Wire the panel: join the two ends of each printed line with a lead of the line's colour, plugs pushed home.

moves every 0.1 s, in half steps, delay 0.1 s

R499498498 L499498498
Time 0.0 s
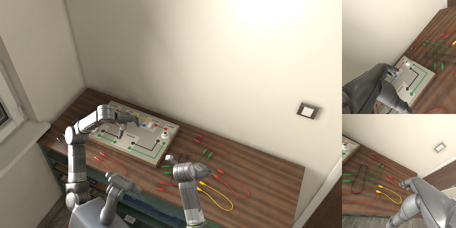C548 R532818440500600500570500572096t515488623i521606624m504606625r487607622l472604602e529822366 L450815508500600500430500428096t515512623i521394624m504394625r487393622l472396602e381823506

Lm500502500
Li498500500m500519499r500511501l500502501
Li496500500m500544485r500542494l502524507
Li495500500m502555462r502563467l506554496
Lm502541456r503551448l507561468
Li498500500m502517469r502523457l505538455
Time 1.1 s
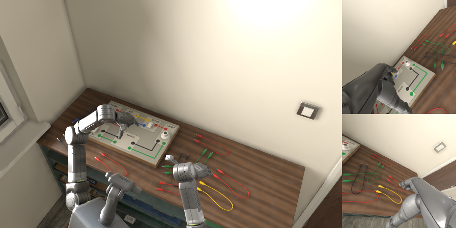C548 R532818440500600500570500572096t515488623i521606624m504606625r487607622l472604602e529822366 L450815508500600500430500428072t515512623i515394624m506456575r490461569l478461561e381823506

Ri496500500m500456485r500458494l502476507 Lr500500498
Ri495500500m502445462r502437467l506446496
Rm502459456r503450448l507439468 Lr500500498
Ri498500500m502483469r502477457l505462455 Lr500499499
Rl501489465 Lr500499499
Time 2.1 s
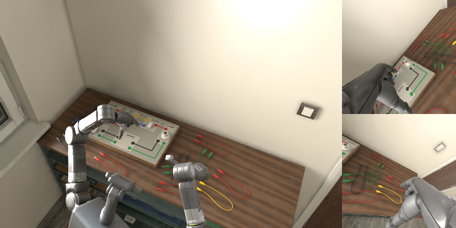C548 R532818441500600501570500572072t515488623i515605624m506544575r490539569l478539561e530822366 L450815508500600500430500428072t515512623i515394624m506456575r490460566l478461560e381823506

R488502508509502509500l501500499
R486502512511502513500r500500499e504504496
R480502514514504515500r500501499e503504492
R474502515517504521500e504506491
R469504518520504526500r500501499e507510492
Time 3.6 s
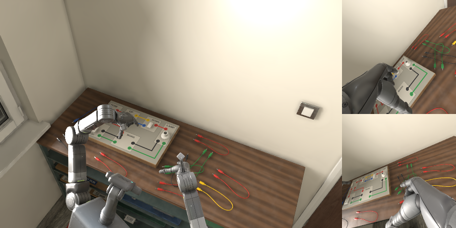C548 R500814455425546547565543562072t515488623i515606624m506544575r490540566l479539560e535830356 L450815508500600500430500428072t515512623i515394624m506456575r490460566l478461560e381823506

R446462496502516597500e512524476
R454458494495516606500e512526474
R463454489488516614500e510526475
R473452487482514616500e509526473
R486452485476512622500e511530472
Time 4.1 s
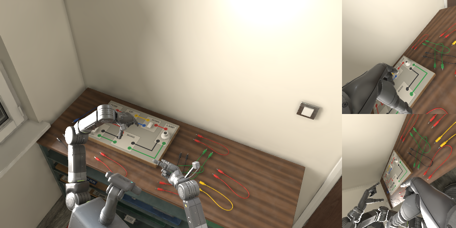C548 R490801454422477558515584553072t515488623i515606624m506544575r490540566l479539560e537836350 L450815508500600500430500428072t515512623i515394624m506456575r490460566l478461560e382824506

R496454484472508626500e509528473
R509456487466506633500e508530471
R521454487465502640500e506528472
R532450493472500637500e504522478
R540448500485504622500e503514487
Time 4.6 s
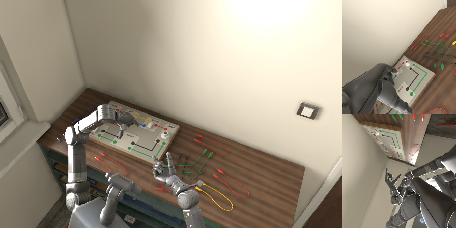C548 R495789452479435573429561534072t515488623i515606624m506544575r490540566l479539560e538841343 L450815508500600500430500428072t515512623i515394624m506456575r490460566l478461560e382823506

R547448508498512599500e503506501
R554454513504522579500
R560466517505530567500
R564482515499534561500e499490512
R561502514493534562500e501492515
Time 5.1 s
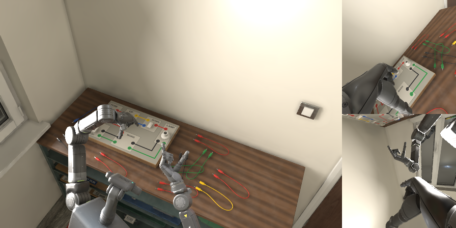C548 R511780455536439570413504549072t515488623i515606624m506544575r490540566l479539560e538840343 L450815508500600500430500428072t515512623i515394624m506456575r490460566l478461560e382823506

R556518510485532564500e499490516
R549532504484528566500
R539542498482526567500
R531552491482526567500e496484515
R521560485481526565500e496484515
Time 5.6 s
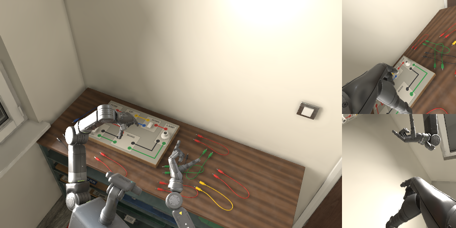C548 R524790456575479562434469569072t515488623i515606624m506544575r490540566l479539560e537837346 L450815508500600500430500428072t515512623i515394624m506456575r490460566l478461560e382824506

R516566479480526562500e496486515
R512572474477528556500e496486513
R508572467477530552500e496486513
R503572461479530547500e494486514
R496568457479530542500e496488513
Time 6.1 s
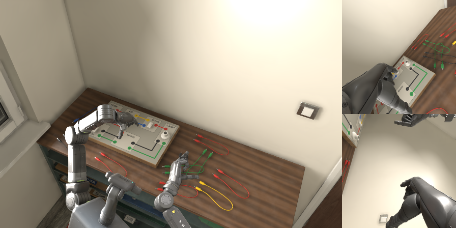C548 R527809449586526544469460586072t515488623i515606624m506544575r490540566l479539560e536834349 L450815508500600500430500428072t515512623i515394624m506456575r490460566l478461560e381823506

R495566453478530536500e496488513
R494562452478528531500e496488513
R492556448478528527500e496490511
R491548446479526524500e495490512
R490542449480526519500e496492511
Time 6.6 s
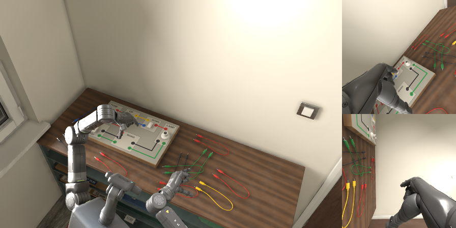C548 R525825436583553517499471596072t515488623i515606624m506544575r490540566l479539560e535832351 L450815508500600500430500428072t515512623i515394624m506456575r490460566l478461560e382824506

R489534452483524515500e496490509
R490530454484522513500e496492509
R490524458486520512500e497492508
R492520462487516509500e499496507
R493516468489514505500e499496507
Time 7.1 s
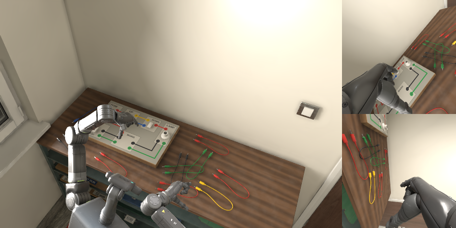C548 R523833425578562496518484597072t515488623i515606624m506544575r490540566l479539560e534830352 L450815508500600500430500428072t515512623i515394624m506456575r490460566l478461560e382823506

R495512471491512504500
R496506479493510504500
R496502487
R496500493
hold
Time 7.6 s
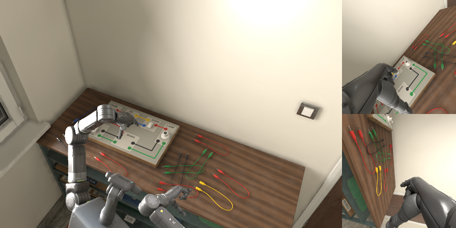C548 R522835421576564488524489596072t515488623i515606624m506544575r490540566l479539560e534829352 L450815508500600500430500428072t515512623i515394624m506456575r490460566l478461560e382823506

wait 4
R498498496
hold
R498496496
hold
hold
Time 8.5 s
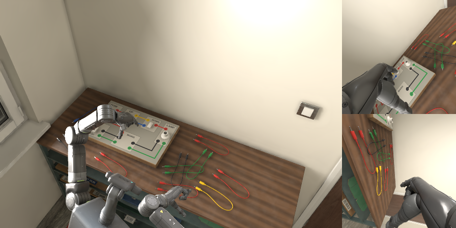C548 R522835420576564488524489596072t515488623i515606624m506544575r490540566l479539560e534829352 L450815508500600500430500428072t515512623i515394624m506456575r490460566l478461560e382823506

hold
R497500499 L499500498
R500502500
Re502492499 L500500500e493494504
Re501484493 Le486488503
R496498497500500500500e499476489 L499498498e479482504
Re498478487 Le479484504
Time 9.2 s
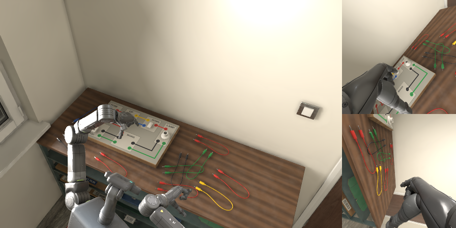C548 R522835421576564488524489596072t515488623i515606624m506544575r490540566l479539560e533826351 L450815508500600500430500428072t515512623i515394624m506456575r490460566l478461560e379821507

Re497474486 L500504500e477480503
Re496468484 Le474476502
R500500500e496464484 Le471472501
Re496462484 Le470468499
Re496464484 Le471468496
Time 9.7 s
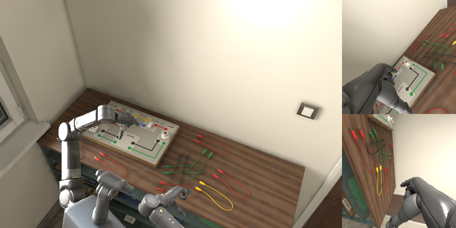C548 R522835421576564488524490596072t515488623i515606624m506544575r490540566l479539560e532818347 L450815508500600500430500428072t515512623i515394624m506456575r490460566l478461560e373815507

Re496466487 L500500500e474470497
R499500498e496466488 Le476470496
Re495462489 Le475466495
Re495464489 L497498499e477466494
Re496468491 Le479470493
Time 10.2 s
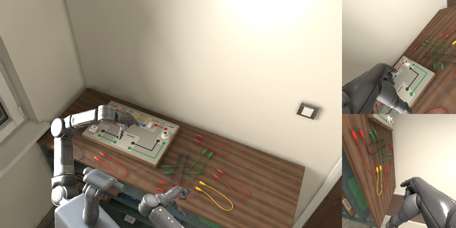C548 R522835421576564488525490596072t515488623i515606624m506544575r490540566l479539560e531809344 L450815508500600500430500428072t515512623i515394624m506456575r490460566l478461560e366807505

R499498498e496474493 L499498498e484474495
Re496478496 L499496498e487478496
Re496480496 Le489480496
R498496496
Re498490496 L498494496e495488498
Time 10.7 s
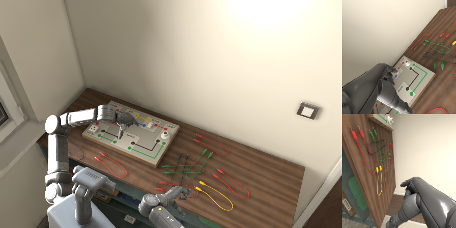C548 R522835421576564487524490596072t515488623i515606624m506544575r490540566l479539560e530804343 L450815508500600500430500428072t515512623i515394624m506456575r490460566l478461560e363802504

L499496498
hold
hold
hold
hold
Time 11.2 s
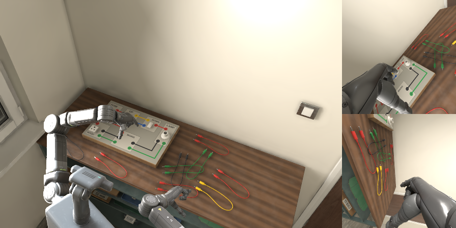C548 R522835421576564488524490596072t515488623i515606624m506544575r490540566l479539560e530804343 L450815508500600500430500428072t515512623i515394624m506456575r490460566l478461560e363801504

hold
R504496516503502514500t500505501i500496501 L494522487510502506500t500495501i500504501
R511498535505502529500t500510502i500490502 L492548479519504515500t500490502i500510502
R517500547508502538500t500512501i500488501 L488570472526504521500t500489501i500512501
R517500547508502538500t500513500i500487500 L490572471526504521500t500487500i500513500
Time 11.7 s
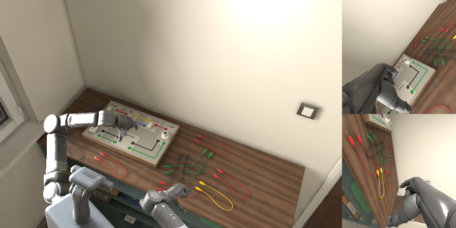C548 R523836426566575489527491596058t515497625i516596626m506544575r490540566l479539560e531805344 L448823506492599510429501430058t515503625i516404626m506456575r490460566l478461560e363802505

R516500546508504538500t500510500i500489500 L489574470526504521500t500490500i500511500
R514498546510504538500t500511500i500488500 L487576471526504521500t500489500i500512500e519500502
R514500546510504538500t500512500i500488500 L488574472528502520500t500488500i500512500
R517500547513504538500t500511500i500488500e505514511 L489568474525502519500t500489500i500512500
R517500547513504538500t500510500i500490500e504512513 L493544481518502513500t500490500i500512500
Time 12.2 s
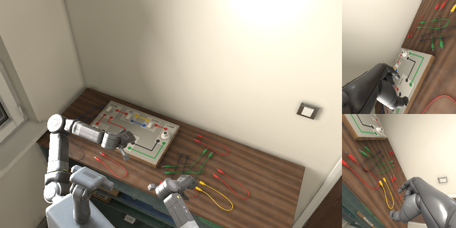C548 R526837438538592493532493594030t515515625i516577625m506544575r490540566l479539560e532809347 L445841501477592531427505432031t515485625i516423625m506456575r490460566l478461560e368803506

R518500545512504537500t500509500i500495500e505514511 L495518489t500491500i500511500
R516502546512504537500t500499500i500497500e506518517 Lt500491500i500505500
R514502542511504535500t501509498i501487497m500500498r500500498l500500498e505518515 L497498499t500499499i500503499
R508500530508502525500t500502500i499498500m500500499r500500499l500499500 Lt501490498i501512497m500500498r500500498l501500498
Rt500510498i500493498m500500499r500500499l500500499 Lt499496500i499502500m500500499r501500500l501500500
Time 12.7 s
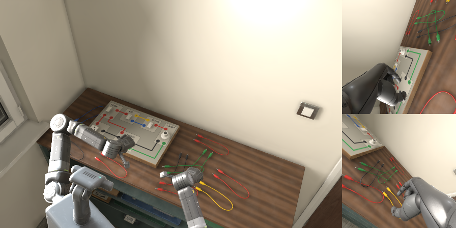C548 R530838448511599501537495593014t516525624i516564624m506544573r490540565l479539559e533812351 L445843500475590535426505433014t515475624i516436625m506456574r490460566l478461560e370803506

R498496501t499499500i499506501m500500501r500500501l500500501 Lt500493499i500504499r500500499l500500499
Lt501485496i502512496m500500497r500500498l500500498
R499498498 Lt500501501i499497501m500500501r500500501l500500501
Rt500498501 Lr500500501l500500501
Lm500500502
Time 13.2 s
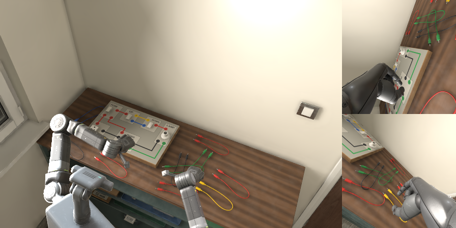C548 R530838449510600502537495593018t515524624i515570625m506544574r490540566l478539560e533812351 L445843500475590535426505433006t515468624i516438625m506456574r490460566l479461559e370803506

L499496498
Lt500501500
Li500499500
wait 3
B501501504
B503503517
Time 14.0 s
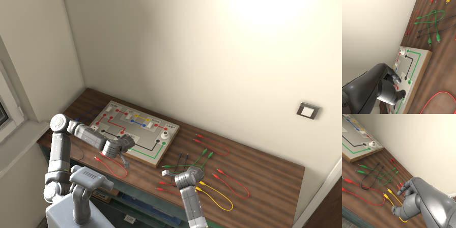C548 R530838449510599502537495593018t515524625i515570625m506544574r490540566l478539560e533812351 L445843500475590535426505433011t515472625i515435625m506456574r490460566l478461560e369803506

B506506536
L496500502 B508509553
B510512563
B511513567
B511512564
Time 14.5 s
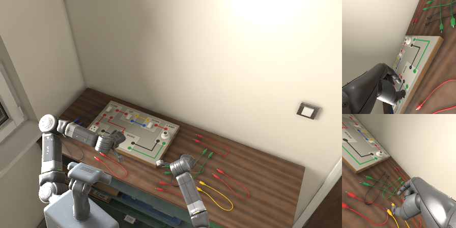C548 R517838473509600503522495597018t515524625i515570625m506544574r490540566l478539560e536812381 L425843510470590530438505422011t515472625i515435625m506456574r490460566l478461560e347803504

B509510556
B506507540
B503504521
hold
hold
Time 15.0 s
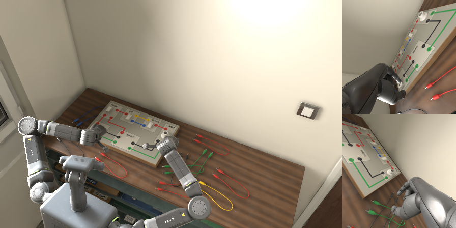C548 R501838494509599504508495600018t515524625i515570625m506544574r490540566l478539560e534812402 L404843517466591525450505414011t515472625i515435625m506456574r490460566l478461560e331803500

hold
hold
hold
hold
hold
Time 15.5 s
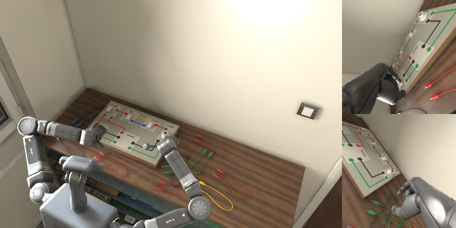C548 R501838494509600505508495600018t515524625i515570625m506544574r490540566l478539560e534812401 L405843517466590526449505414011t515472625i515435625m506456574r490460566l478461560e332803500

hold
R500498513500502513500 L493522477510502511500e519492502
R502498530500504527500 L487550457518504522500e536472500
R504500543501504538500 L487574451525506532500e565458501
R504502543501504538500 L490580462525506532500e585454500
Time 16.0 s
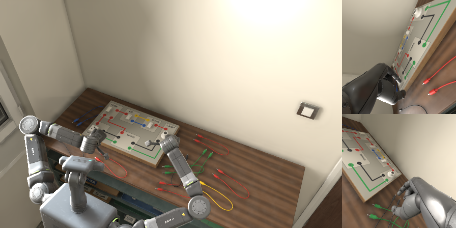C548 R501838498495600504510496599018t515524625i515570625m506544574r490540566l478539560e534814404 L403851512457583535447508416011t515472625i515435625m506456574r490460566l478461560e337799500

R503500541504504538500 L495584473525506532500e608456502
R502502539503506537500 L497586481523504529500e623468501
R502502539503506537500 L496578488518502522500e611498507
R501504542503506537500 L496568493512502514500e582522512
R499502543504506538500 L498542496505500506500
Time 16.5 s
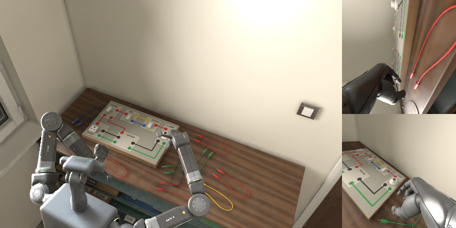C548 R501839509465593507515498599018t515524625i515570625m506544574r490540566l478539560e533820409 L402869508442565549442510419011t515472625i515435625m506456574r490460566l478461560e362794501

R498504541505506536500
R499504538505506536500
R500506540505506536500 L497498499500500500500
R498512541504504530500 L497498499
R496516540503502519500
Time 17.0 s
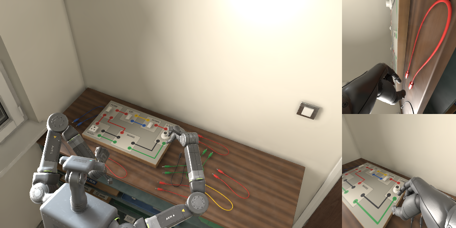C548 R501840519440579512520500598018t515524625i515570625m506544574r490540566l478539560e532827415 L402872508441564550442510419011t515472625i515435625m506456574r490460566l478461560e365796502

R496512527502502508500
hold
hold
hold
R499498498500500500500
